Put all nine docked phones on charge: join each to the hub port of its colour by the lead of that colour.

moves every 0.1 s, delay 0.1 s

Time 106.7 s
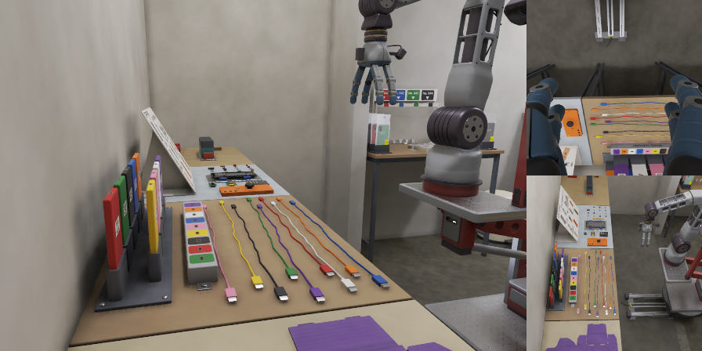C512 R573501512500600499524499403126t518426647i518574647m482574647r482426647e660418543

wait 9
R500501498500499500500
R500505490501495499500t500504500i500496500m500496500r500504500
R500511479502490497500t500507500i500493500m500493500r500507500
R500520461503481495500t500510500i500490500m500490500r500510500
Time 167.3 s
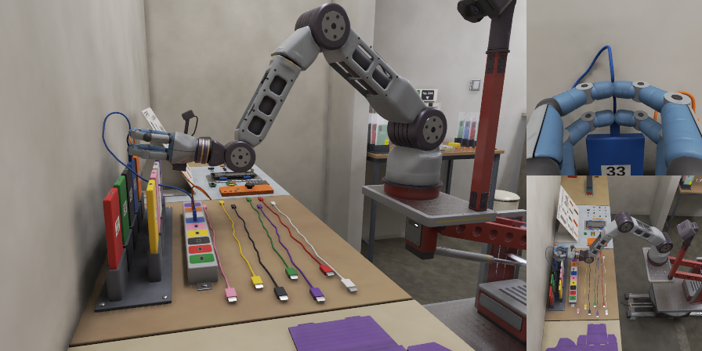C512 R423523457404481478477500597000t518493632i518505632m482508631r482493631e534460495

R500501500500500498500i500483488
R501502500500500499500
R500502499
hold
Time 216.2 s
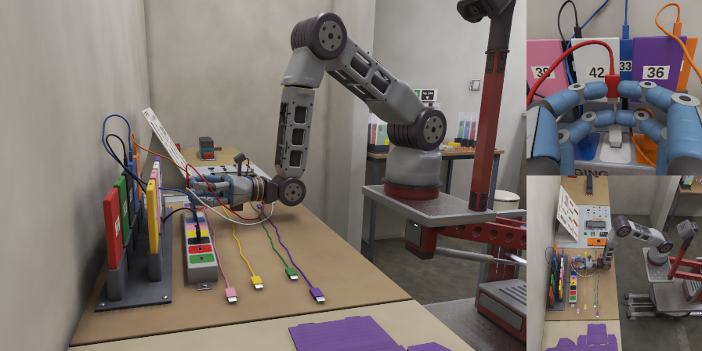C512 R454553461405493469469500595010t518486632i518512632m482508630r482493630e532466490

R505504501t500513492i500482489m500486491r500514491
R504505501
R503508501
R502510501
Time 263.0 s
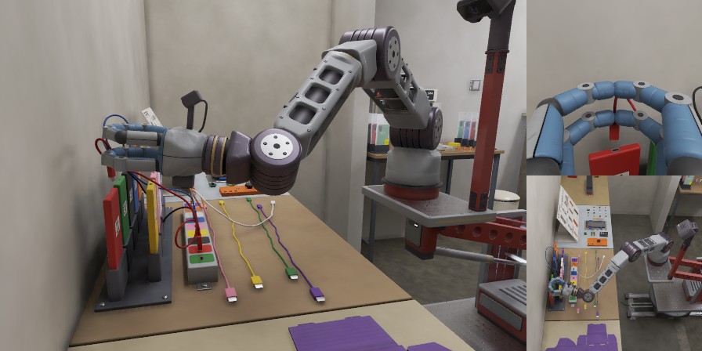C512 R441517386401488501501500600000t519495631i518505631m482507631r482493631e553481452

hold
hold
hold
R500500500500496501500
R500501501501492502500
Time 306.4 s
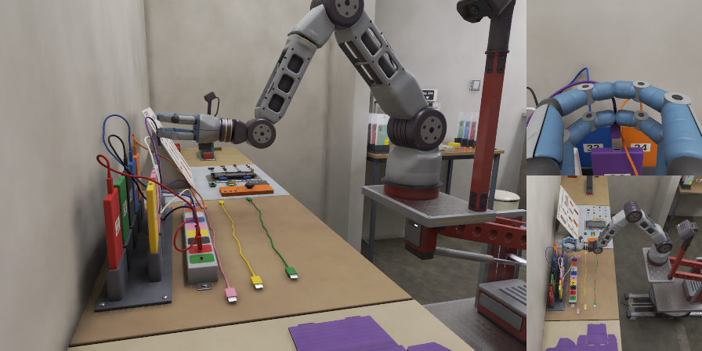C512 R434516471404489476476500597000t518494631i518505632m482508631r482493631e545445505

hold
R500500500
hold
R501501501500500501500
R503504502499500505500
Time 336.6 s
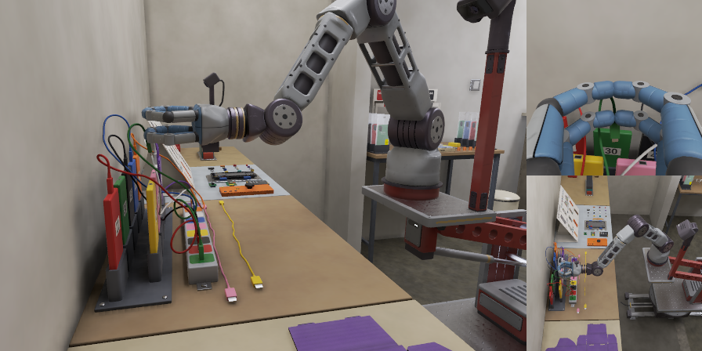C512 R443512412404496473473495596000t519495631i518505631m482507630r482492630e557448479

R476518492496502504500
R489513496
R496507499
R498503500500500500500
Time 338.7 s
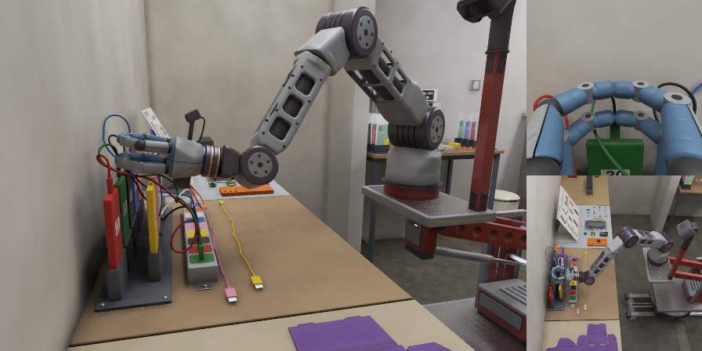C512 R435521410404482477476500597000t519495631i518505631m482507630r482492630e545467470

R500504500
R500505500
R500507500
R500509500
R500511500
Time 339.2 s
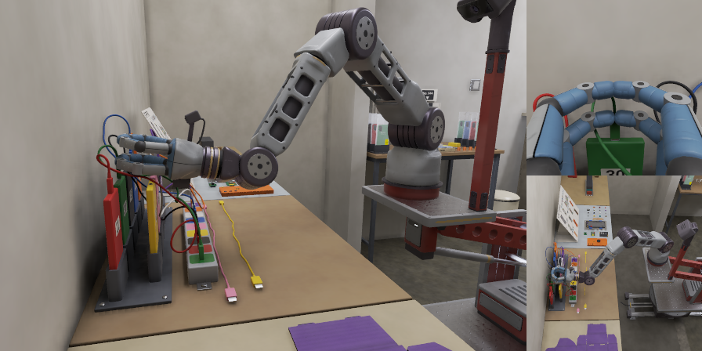C512 R435522410405481477476500597000t519495631i518505631m482507630r482492630e544468470

R500511500
R500512500
R500514500
R501516500
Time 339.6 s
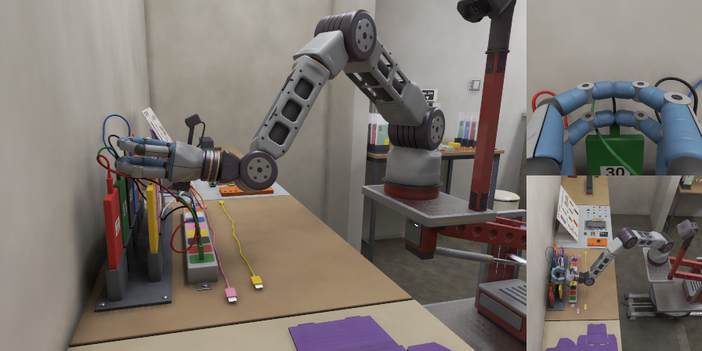C512 R435523410405481477477500597000t519495631i518505631m482508631r482492631e544469469

R501518500
R500520500
R499501500500500500500
R500501500501500499500
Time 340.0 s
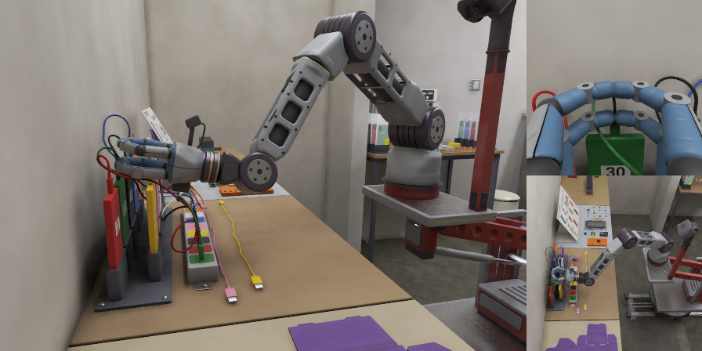C512 R435523410405481477477500597000t519495631i518505631m482508631r482493631e544469469

hold
hold
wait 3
R500500500
hold
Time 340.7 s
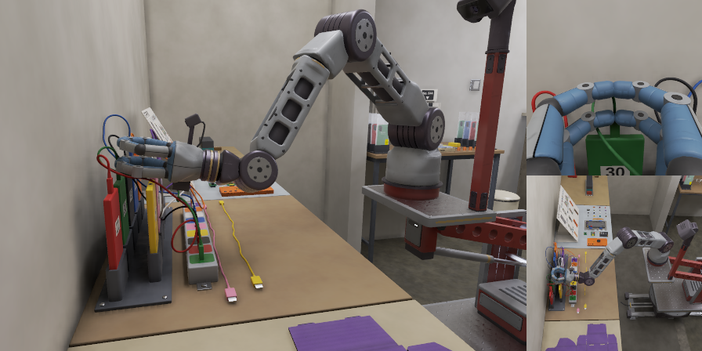C512 R435523410405481477477500597000t519495631i518505631m482508631r482493631e544468469

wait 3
R500501500t500509494i500487491m500488492r500512492
R500502499500500499500t500500496i500497495m500497496r500503496
Rt500491499i500509498m500507499r500493499
Rt500489501i500512500m500509500r500490500
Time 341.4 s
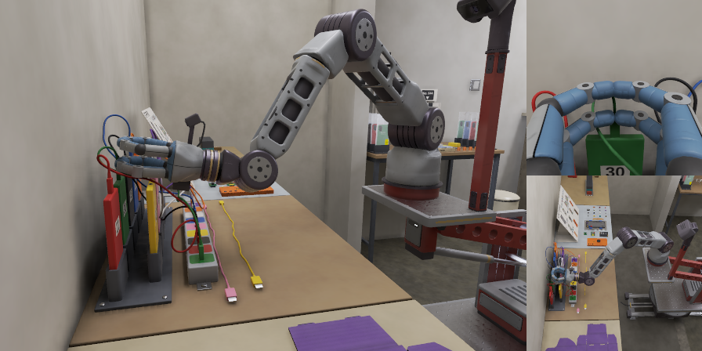C512 R435523410404482477477500597000t519493630i518505630m482508630r482492630e544468469

Rt500491501m500510501r500489501
Rm500507501r500494501
Rm500503500
Rm500500501
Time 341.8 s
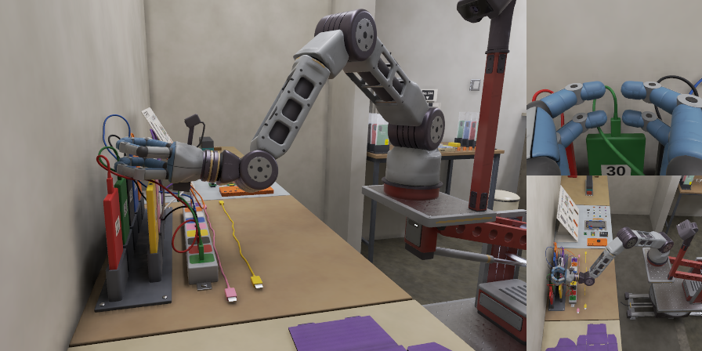C512 R435523410404482477477500597017t519483631i518516631m482518630r482482631e544468469

Rm500499500
hold
R507499502501500499500
R517497504502499498500
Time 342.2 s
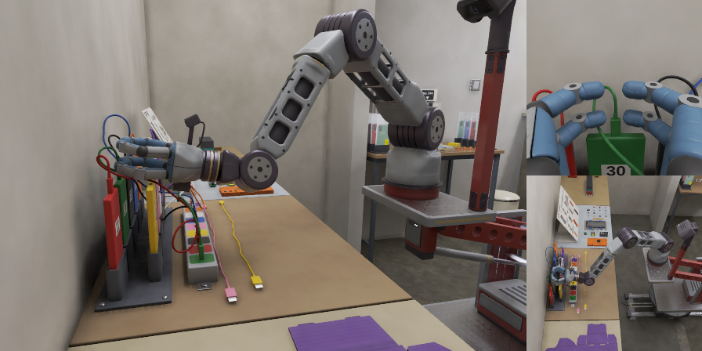C512 R436524410404483477477499597018t519483631i518516631m482517631r482482631e545467470

R534495507508497495500
R552494510517494492500
R559494509529491492500
R554498507541488493500
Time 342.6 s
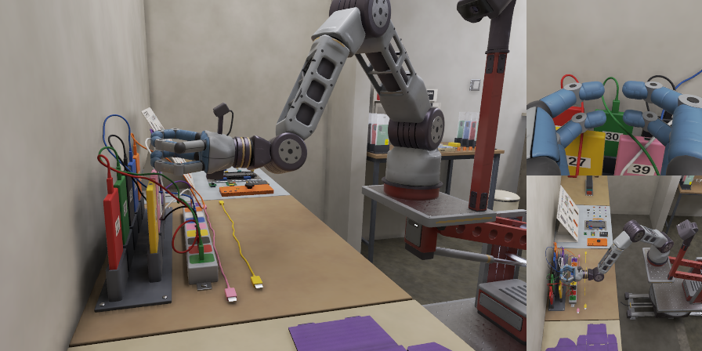C512 R452522413405495469470484594018t519483631i518516631m482517631r482482631e553456474

R546502504548484496500
R539503501549481499500
R531506499548478501500
R527507498547476504500r500501500
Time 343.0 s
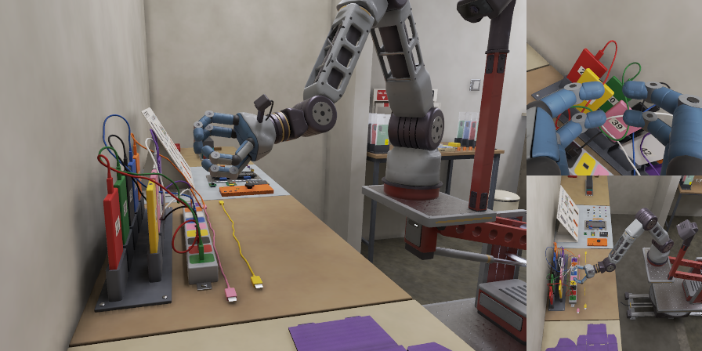C512 R471524414415525454451431553018t519483631i518517631m482517631r482482631e567438486

R523508497545473506500
R520509495543471506500
R516509496541470507500
R514510496538469507500
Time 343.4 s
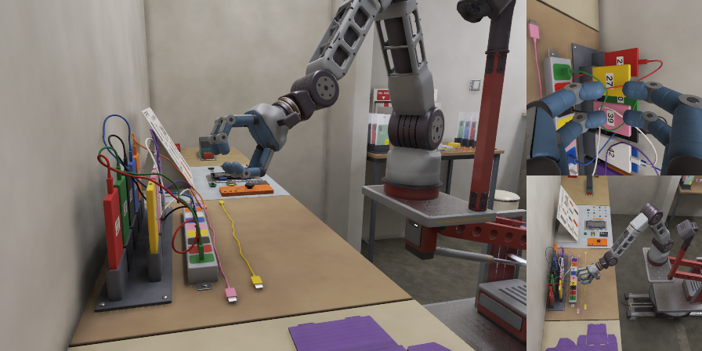C512 R482529412434554448455416470018t519483631i518517631m482517631r482483630e574431493

R512511495536467508500
R511512494535464508500
R510512494533465507500
R508511494527468506500
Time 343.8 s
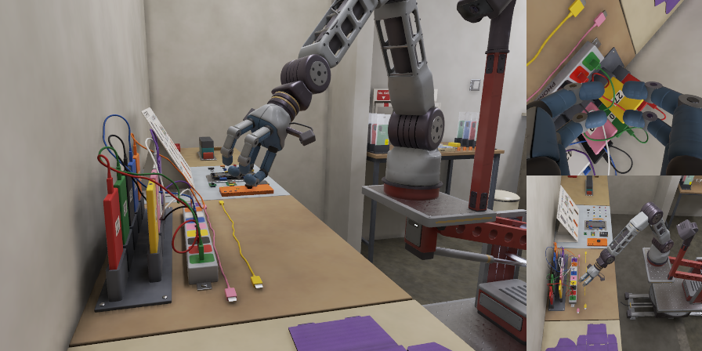C512 R488534410451573452494443418018t519483631i518517631m482517631r482483630e573432493

R507510493523471504500
R506511494523470504500
R506514493526464505500
R506517492527458504500
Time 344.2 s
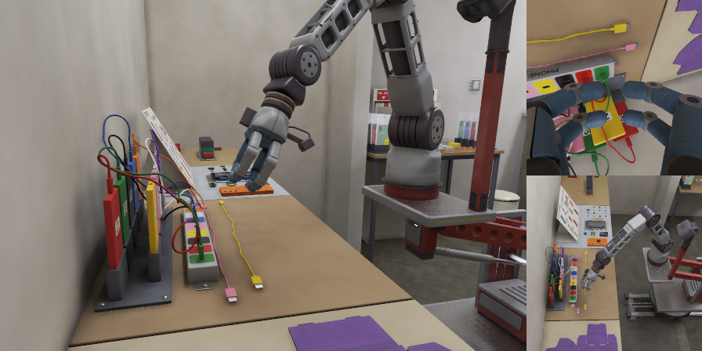C512 R491539408466586462540476411018t519483631i518517631m482517631r482483630e569436488

R505519491527455503500
R504521492526454501500
R504524492525454499500
R503527492524454498500
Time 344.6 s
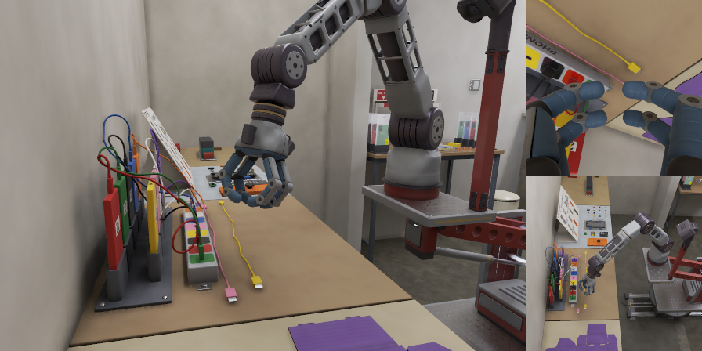C512 R494549405484597481588506454018t519483631i518517631m482517631r482483630e562446478

R503530492523454496500
R502534494521458494500
R501537495517467493500
R501534496511478494500
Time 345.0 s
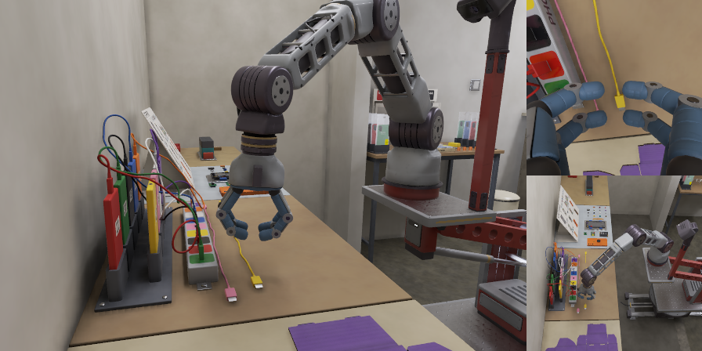C512 R495561403495600503599505509018t519483631i518517631m482517631r482483630e556458468

R500525499506490496500
R500514500
R500506500
hold
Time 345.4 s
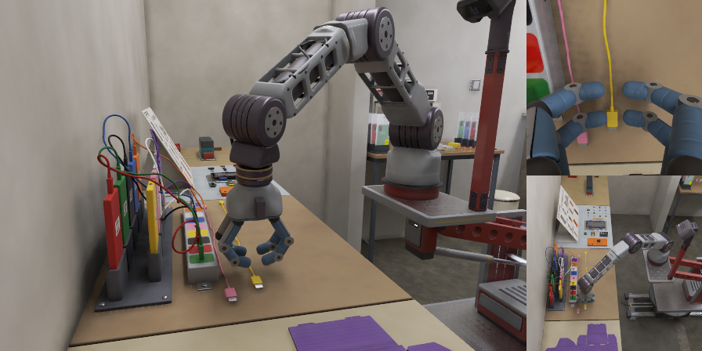C512 R495571403499599511597499523018t519483631i518517631m482517631r482483630e552469461

R500500500
hold
R499502499
R498506498
R498510498500500501500
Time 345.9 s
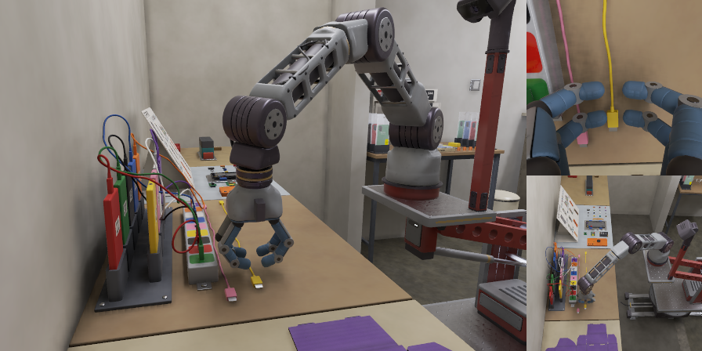C512 R495572402499599510597499523018t519483631i518517631m482517631r482483630e552470461

R499512499
R500511500
R499509500
R500505500
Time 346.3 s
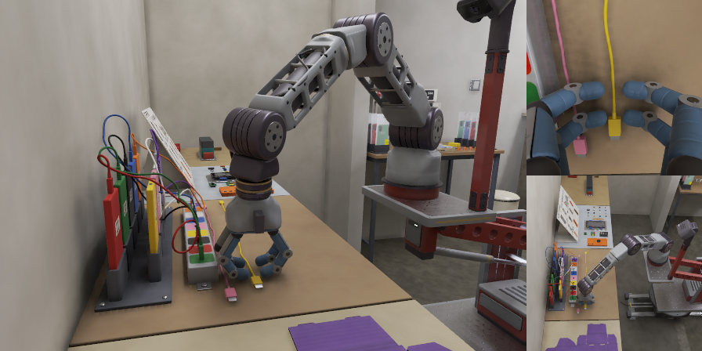C512 R494576402498599510597500523018t519483631i518517631m482517631r482483630e551472460

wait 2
Rr500499501
hold
Rt500503500i500497500m500498501r500502501
R500501501t500505500i500495500m500496501r500504501
Rt500505500i500495500
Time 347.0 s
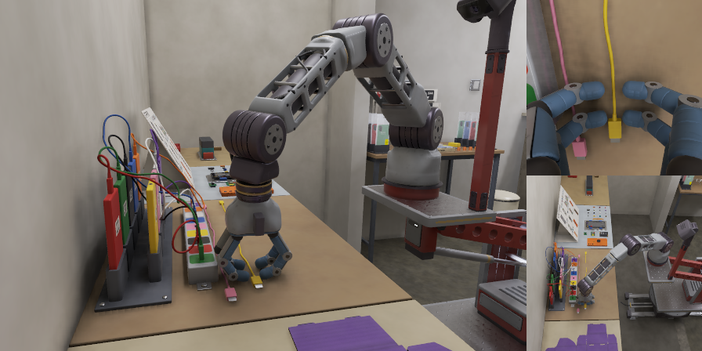C512 R495576402498599510597500523015t519484631i518515631m482516630r482484630e551472460

Rt500504500i500495500m500495500r500505500
Rt500503500i500495500m500495500r500505500
Rt500503500i500495500m500495500r500505500
Rt500504500i500495500m500495501r500505501
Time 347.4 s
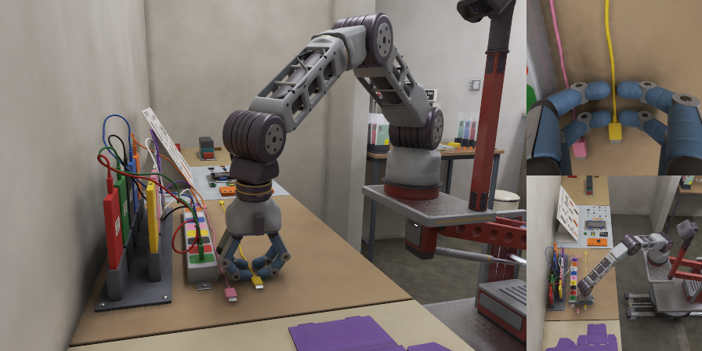C512 R495577402498599510597500523005t519489631i518510631m482511630r482489630e551472460

Rt500504500i500495500m500496501r500504501
Rt500504499i500495499m500501500r500499500
Rt500504500i500494500
R500502500t500505499i500494499
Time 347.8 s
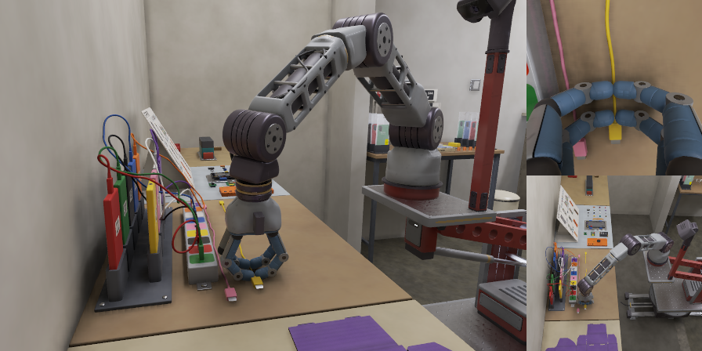C512 R494576402498599510597500523000t519493631i518506632m482509631r482492631e551472460

Rt500505499
Rt500506498
Rt500502498i500497498
Rt500504496i500493495m500496498r500504498
Rt500507494i500488492m500491495r500509495
Rt500511492i500484489m500487492r500513492
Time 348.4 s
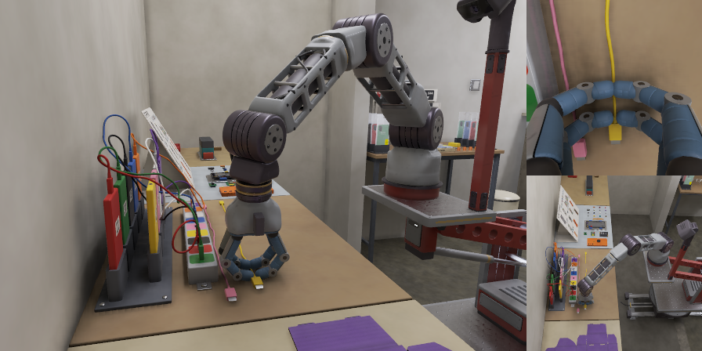C512 R495577402498599510597500523000t519494632i518505632m482509630r482491630e551472460

Rt499507495i500488493m500492496r500508496
Rt499505497i500492496m500496498r500503498
hold
Rt500505497
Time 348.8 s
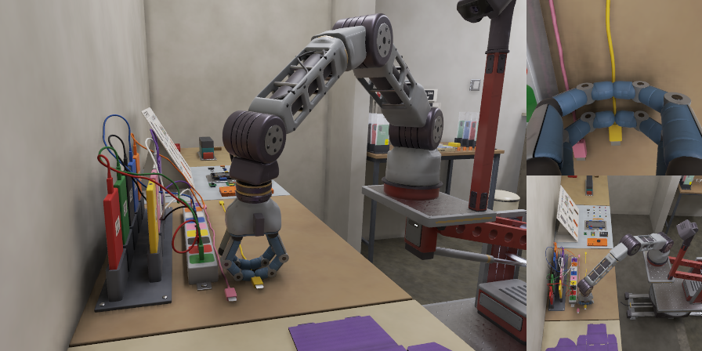C512 R494577402498599510597500523000t518494631i518505631m482508629r482492629e551472460

Rm500496498r500504498
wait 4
R499490502
R498477505501498501500
R497460513505492508500
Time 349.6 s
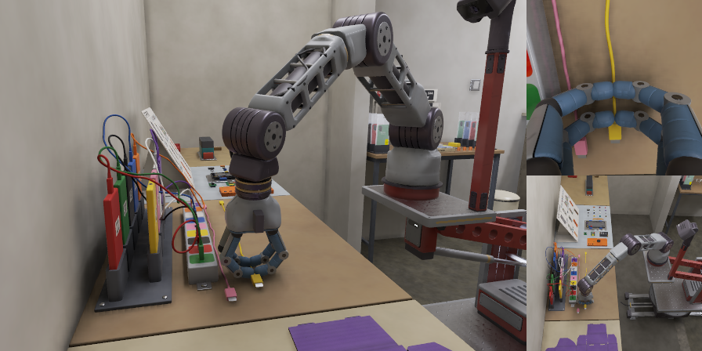C512 R494572403497599511597500524000t518494631i518505632m482508630r482492629e552470461

R495450520510485517500
R494450525515479525500
R492460527519474530500
R491470525520473531500
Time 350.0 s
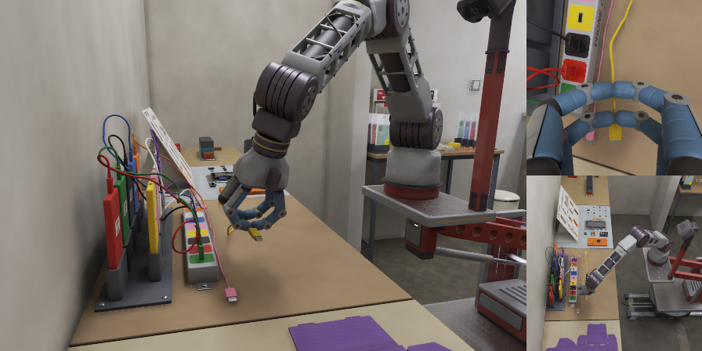C512 R490552414460589524582523553000t518494631i518505632m482508630r482492629e565453466

R490478523520474530500
R489485521519475529500
R489489520518475528500
R488493519517476527500
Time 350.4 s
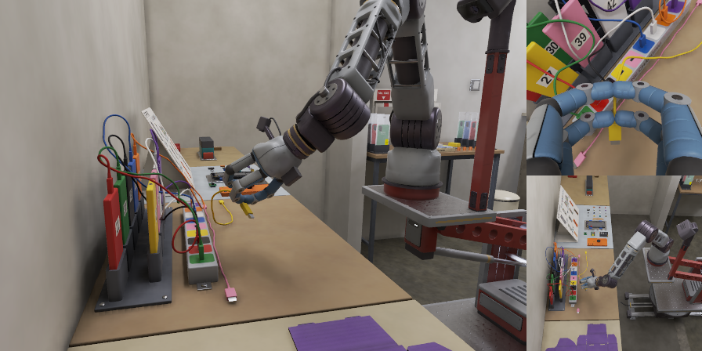C512 R484544424419555521543532584000t518494631i518505632m482508629r482492629e572446469

R485496517517476527500
R481500516517475528500
R477504515518474529500
R474510511517476527500
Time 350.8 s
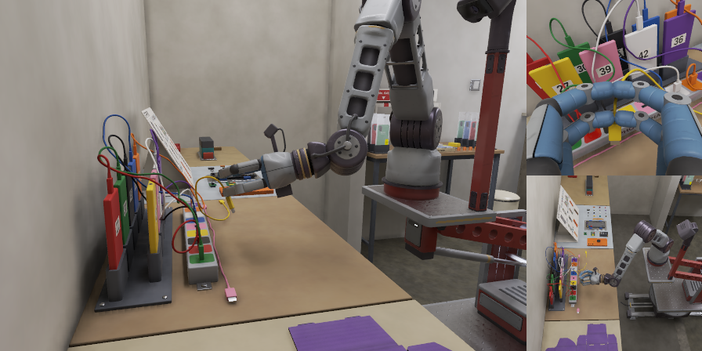C512 R475542430401514497499517599000t518494631i518505632m482508629r482492629e565450469

R471517506513481521500
R472519503508487515500
R479516500504493508500
R488511499
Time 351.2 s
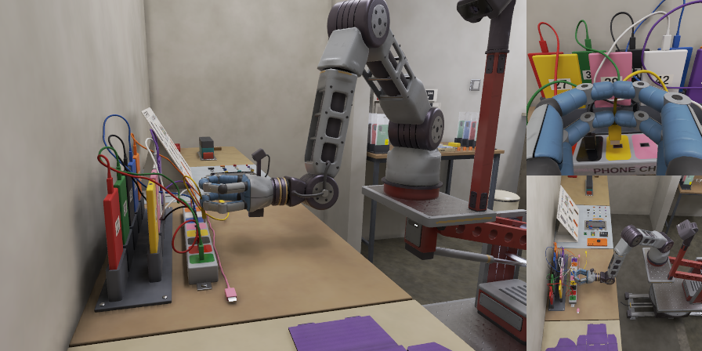C512 R464548431403494477477500597000t518494631i518505632m482508629r482492629e549464469

R495504499
hold
R499500500
hold
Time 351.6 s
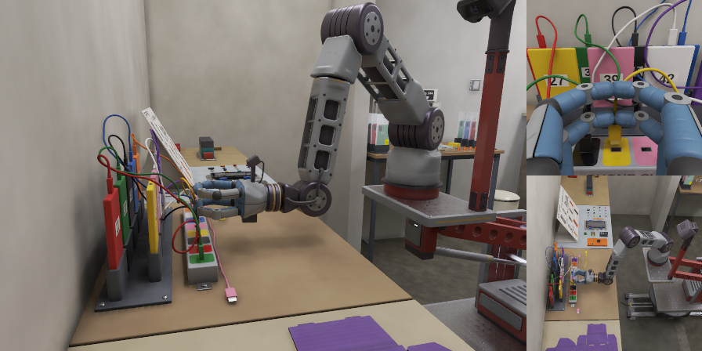C512 R463549431403493477477500597000t518494631i518505632m482508629r482492629e548465469

R500501500
R500503501
R500505501
R499505501
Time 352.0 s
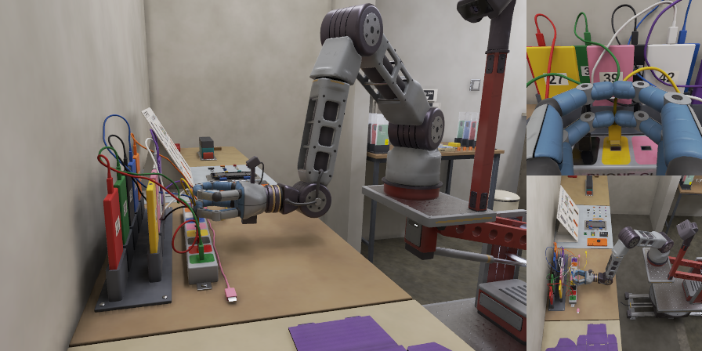C512 R463550431403493477477500597000t518494631i518505632m482508629r482492629e547466468

R499505500
R499505500
R499505500
R499504500
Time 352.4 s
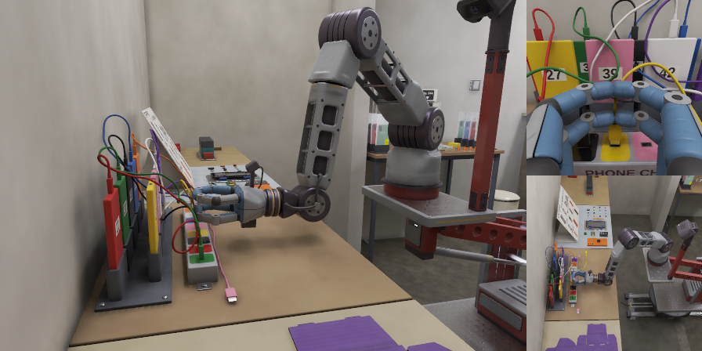C512 R462552431403493477477500597000t518494631i518505632m482508629r482492629e546468468

R499503500
R499503500i500491495m500496498r500505498
R500504500t500506496i500490494m500495497r500506497
R501504500t500507496m500494497
